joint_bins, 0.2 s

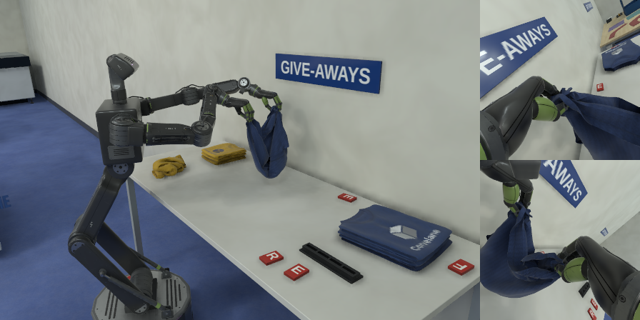R joints 81 -1 -61 81 8 -108 70, 611 12 372, 40 -14 -91, 84 -33 42, 0, tips 16 46 122, 21 57 126, 2 53 125, -12 48 122, -28 50 110. L joints 97 16 -82 29 114 -43 -32, 776 130 370, 34 -26 -90, -75 50 -43, 0, tips 27 -46 122, 21 -63 127, 4 -56 125, -13 -51 121, -27 -53 109. Torso joints 458. Base. Camera 237 -1801 828, 16 93 -34, 98 -19 -3

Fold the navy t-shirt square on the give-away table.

126 132 128 135 128 126 128 0 128 128 128 128 128 128 128 128 128 128 128 128 128 128 128 127 129 125 135 125 132 135 0 128 128 128 128 128 128 128 128 128 128 128 128 128 128 128 128 128 128 128
